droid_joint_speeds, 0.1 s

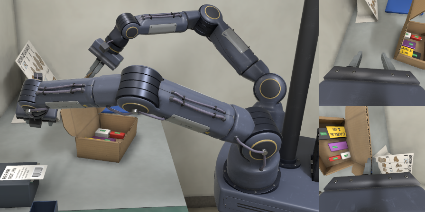R joints -5 50 42 67 -71 60 -46, 666 -5 261, 59 10 -80, 79 13 60, 2. L joints 27 56 32 53 1 52 -83, 718 228 160, 45 -61 -65, -86 -48 -15, 57. Torso joints 486. Base. Camera 11 1098 632, 31 -88 -36, -94 -35 4

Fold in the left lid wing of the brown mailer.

[0.00, 0.00, 0.00, 0.00, 0.00, 0.00, 0.00, 1.00, -0.04, 0.01, -0.01, 0.03, 0.01, -0.07, 0.05, 0.48, 0.000, 0.000, 0.000, 0.00]
